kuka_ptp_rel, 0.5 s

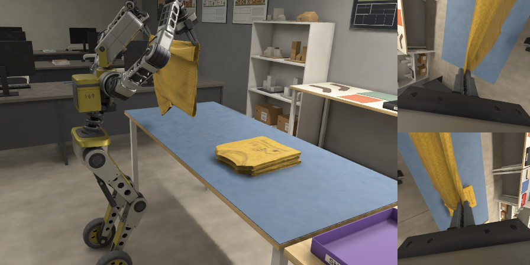R joints 151 52 -91 85 -74 113 -55, 387 -308 544, 53 0 -85, 85 0 53, 4. L joints 150 52 -90 84 -74 113 -55, 388 310 545, 53 0 -85, -85 1 -53, 4. Torso joints 378. Base. Camera -357 -1731 646, 45 83 -32, 88 -47 3

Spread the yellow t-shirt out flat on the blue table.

R: PTP_REL {A1 -4.31, A2 0.88, A3 -1.03, A4 1.59, A5 -1.83, A6 -3.79, A7 -0.40}
R: GRIP(0.6)
L: PTP_REL {A1 -4.32, A2 1.09, A3 -1.00, A4 1.88, A5 -1.77, A6 -3.90, A7 -0.28}
L: GRIP(1.9)
